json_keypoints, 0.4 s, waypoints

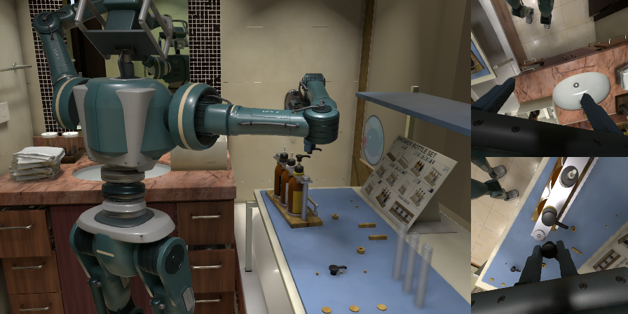R 381 -439 1131, 0 0 -100, 98 -21 0, 25. L 346 231 1414, 0 0 -100, 0 100 0, 110. Base. Camera -854 -758 1462, 87 41 -28, 43 -90 0
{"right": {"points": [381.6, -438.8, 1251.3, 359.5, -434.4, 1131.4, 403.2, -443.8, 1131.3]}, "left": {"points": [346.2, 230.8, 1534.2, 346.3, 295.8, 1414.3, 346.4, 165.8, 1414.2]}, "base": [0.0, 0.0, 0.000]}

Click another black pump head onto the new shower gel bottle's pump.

{"right": {"points": [442.5, -370.4, 1251.3, 424.7, -371.4, 1131.3, 461.0, -370.3, 1131.4]}, "left": {"points": [346.5, 230.9, 1533.7, 346.5, 295.9, 1413.7, 346.7, 165.9, 1413.7]}, "base": [0.1, 0.2, 0.000]}
